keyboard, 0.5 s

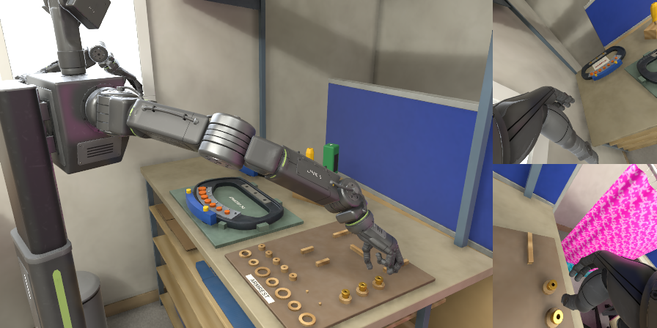R 301 531 764, 0 100 0, 95 0 -31, 31, tips 13 18 104, 20 61 105, 5 61 105, -8 34 56, -18 33 50. L -476 241 1552, 0 100 0, -75 0 -66, 81, tips 13 10 103, 18 -89 104, 3 -90 105, -11 -90 102, -24 -88 86. Base. Camera 609, -1 33 94, 100 2 0

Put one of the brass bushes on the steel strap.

R> d6 f17 w9
